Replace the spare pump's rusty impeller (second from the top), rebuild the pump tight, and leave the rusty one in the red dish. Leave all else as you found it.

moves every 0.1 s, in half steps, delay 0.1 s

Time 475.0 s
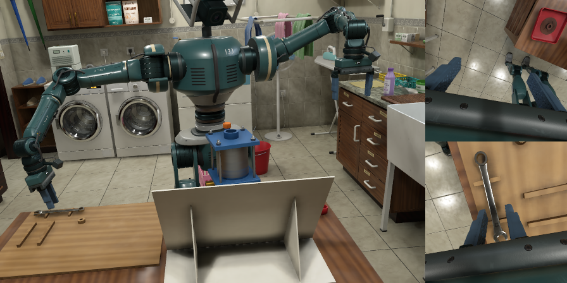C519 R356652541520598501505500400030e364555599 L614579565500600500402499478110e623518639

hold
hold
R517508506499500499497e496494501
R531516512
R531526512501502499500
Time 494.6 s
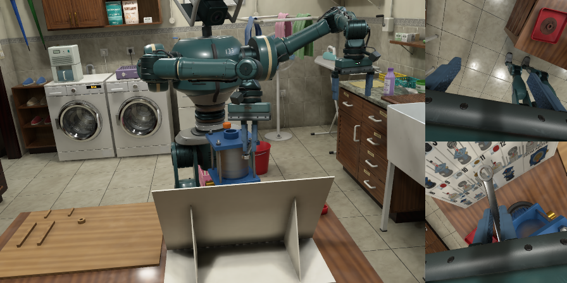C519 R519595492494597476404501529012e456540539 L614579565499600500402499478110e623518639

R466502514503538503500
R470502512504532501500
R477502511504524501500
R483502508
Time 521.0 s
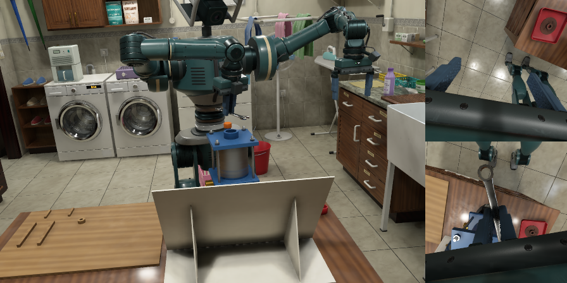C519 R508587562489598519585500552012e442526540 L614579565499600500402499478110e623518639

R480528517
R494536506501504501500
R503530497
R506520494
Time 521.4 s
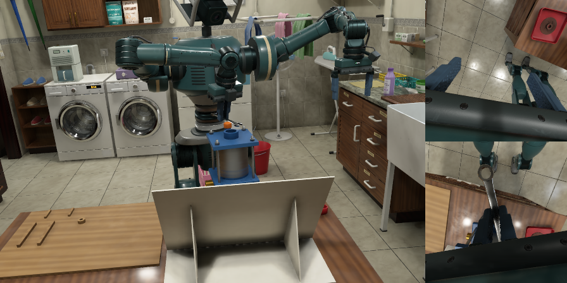C519 R505593565488597521587500549012e439529540 L614579565499600500402499478110e623518639

R504510496
hold
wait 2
R503500497
R506500494
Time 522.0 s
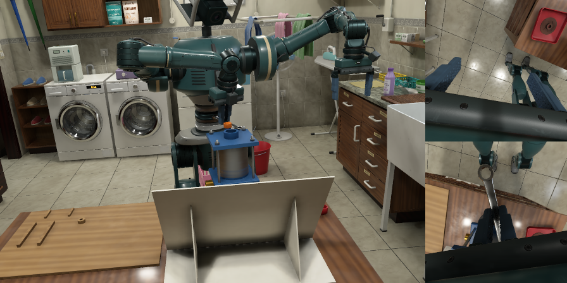C519 R506595565488597521587500549012e439530539 L614579565500600500402499478110e623518639

R507500493
hold
R504500499
R506500500
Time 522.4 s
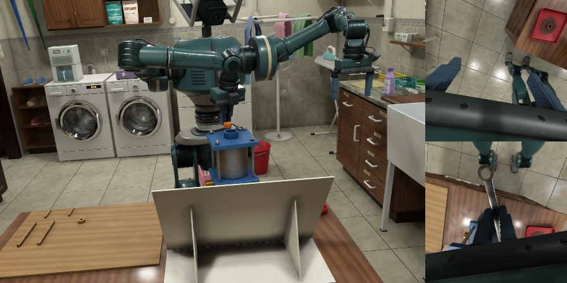C519 R507595563488597521587500549012e440530539 L614579565500600500402499478110e623518639

hold
R504498501
R504498499
R506498497
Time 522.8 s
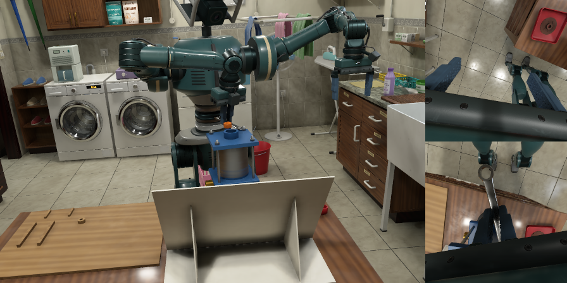C519 R507595563488597521587500549012e441530539 L614579565500600500402500478110e623518639

R506500494
R506500494
R506500494
R504498496
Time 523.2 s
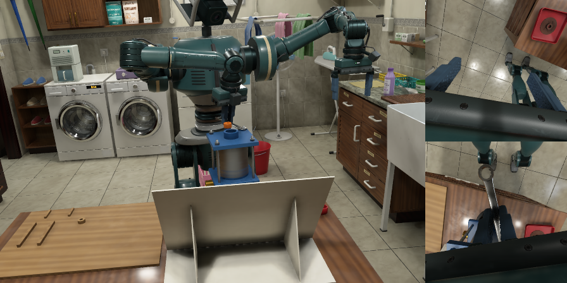C519 R508595562488597521587500549012e442531539 L614579565500600500402500478110e623518639

R503500497
hold
hold
R507500502500508500500
R513500504500516500500
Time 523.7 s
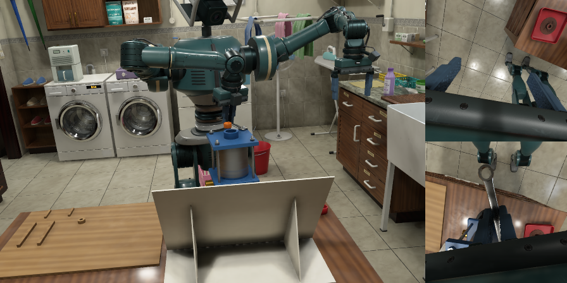C519 R509595562488597521587500549012e442531539 L614579565500600500402500478110e623518639

R520500509500526500500
R527498510500534500500
R530498510501536499500
R530500508500538500500
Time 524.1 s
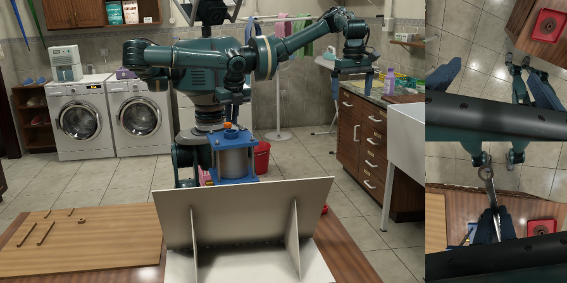C519 R512595563491597523594501533012e444530539 L614579565500600500402500478110e623518639

R531500506499538499500
R532500505501538499500
R535498502501540499500
R534500501500540500500
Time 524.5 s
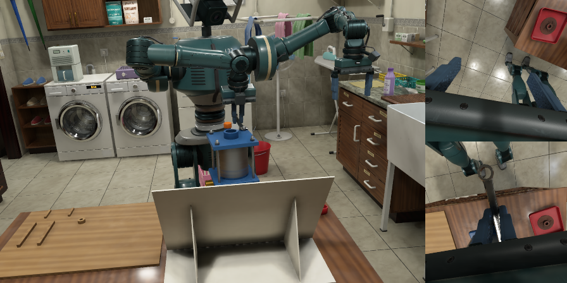C519 R518595565498597524600501507012e447529540 L614579565500600500402500478110e623518639

R534500498500540500500
R534500495500540497500
R534500492500540497500
R536500491499542499500
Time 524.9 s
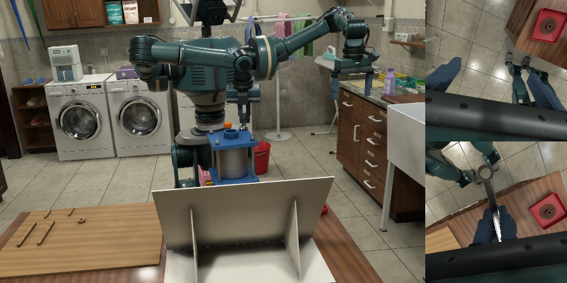C519 R524595564504597524598501480012e450528541 L614579565500600500402500478110e623518639

R534500489500542500500
R534498486501542499500
R534498484500542497500
R533500482500542497500
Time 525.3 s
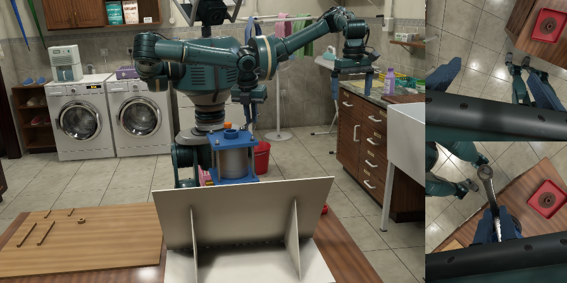C519 R530595563510597522589501454012e452526541 L614579565500600500402500478110e623518639

R531500481499542499500
R532500478499544499500
R530500474500544497500
R529498472500544497500
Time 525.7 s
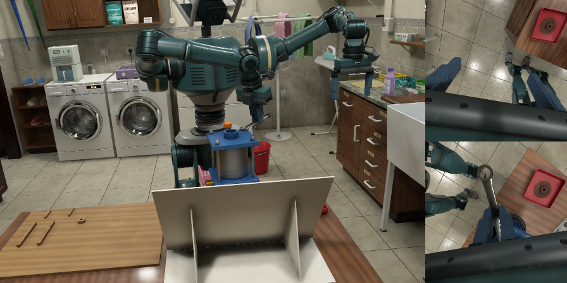C519 R535595559515597518574501433012e455524543 L614579565500600500402500478110e623518639

R527500471499544499500
R525500468499546499500
R523500466499546499500
R522500465499544499500
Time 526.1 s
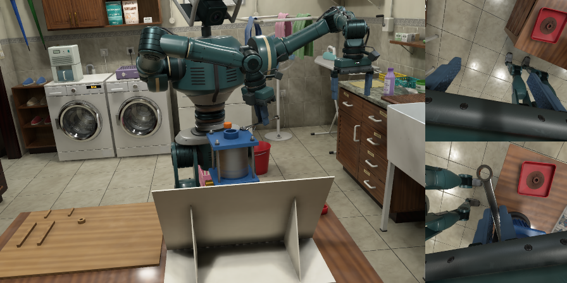C519 R539595555519597513553501415013e457522544 L614579565500600500402500478110e623518639

R519500468497540497500
R515498472497532497500
R510498479
R509500483499514499500
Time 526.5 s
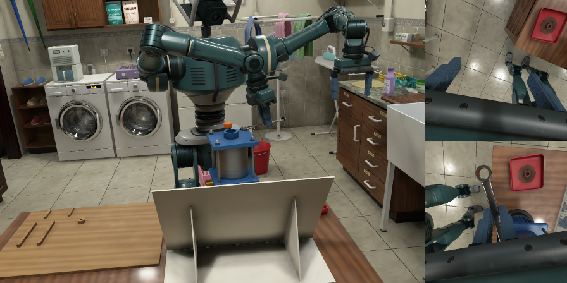C519 R542595551522597509534501406013e458521545 L614579565500600500402500478110e623518639

hold
hold
R504498490497506497500
R503498494497500497500
